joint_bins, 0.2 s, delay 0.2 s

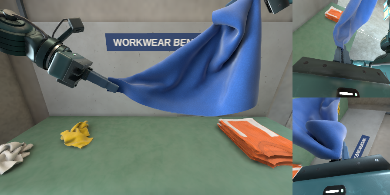R joints 134 48 -73 80 118 -83 -109, 453 -184 1413, 57 62 -54, 7 62 78, 5. L joints 167 41 -145 107 3 47 123, 414 87 1248, 22 -80 -55, -97 -26 0, 3. Torso joints 356. Base. Head 0 20. Camera 122 0 1325, 94 0 -34, 0 -100 0

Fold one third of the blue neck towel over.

124 136 125 136 129 125 130 0 121 117 140 101 112 163 142 0 128 128 128 128 128 128
